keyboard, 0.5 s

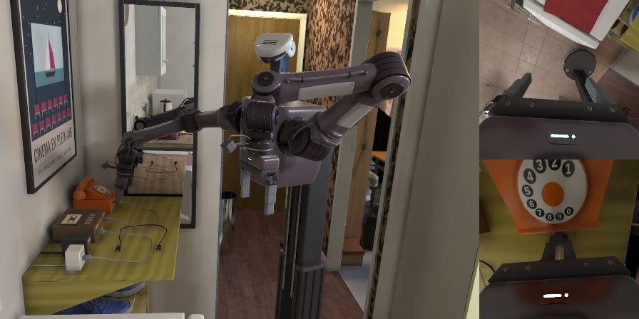R -516 688 1759, -20 98 -2, -10 0 100, 14. L 58 356 947, 0 100 0, -45 0 89, 110. Base. Camera 732, 1 26 97, 100 -5 0

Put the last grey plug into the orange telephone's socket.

R> a17 r1 s2 j2 x14 L> d1 s1 B 0 0 -0.1
